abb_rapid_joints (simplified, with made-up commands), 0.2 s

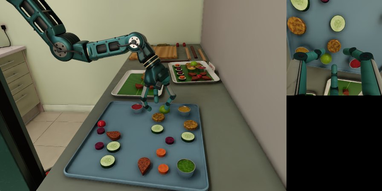R joints 27 24 75 -14 -62 -158, 516 -248 60, 0 0 -100, -69 73 0, 56, tips 0 -37 152, 31 18 152, -31 18 153. Torso joints 746. Base. Camera 287 -838 427, 25 85 -46, 95 -32 -6
MoveAbsJ [26.9,24.0,75.3,-14.2,-61.7,-157.7], v10, fine, tool0;
g_MoveTo 56.0;
Set_thumb [0.0,-36.7,152.3];
Set_index [31.3,18.1,152.4];
Set_middle [-31.3,18.0,152.6];
Set_torso [746.3];
Set_base [0.0,0.0,0.0];

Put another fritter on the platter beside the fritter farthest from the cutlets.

MoveAbsJ [28.8,25.0,72.1,-14.1,-59.5,-158.1], v100, fine, tool0;
Set_index [31.2,18.4,152.3];
Set_middle [-31.2,18.4,152.5];
